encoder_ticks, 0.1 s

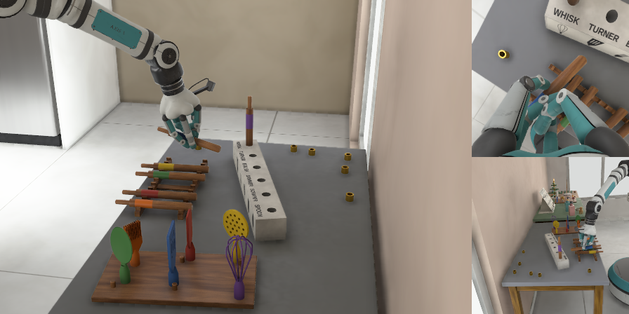R joints -49 64 58 -3 41 155, 571 580 86, 22 19 -96, -20 -95 -24, 15, tips 0 -14 145, -20 7 92, 9 15 152, -8 13 151, 13 4 121. Torso joints 663. Base. Camera 1021 -784 669, -21 89 -41, 97 23 0
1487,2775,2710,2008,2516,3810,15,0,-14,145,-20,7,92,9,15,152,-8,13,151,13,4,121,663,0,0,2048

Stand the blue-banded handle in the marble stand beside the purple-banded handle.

1513,2765,2714,2102,2505,3802,0,0,-11,143,-20,7,93,7,7,149,-6,7,148,15,5,119,663,0,0,2048
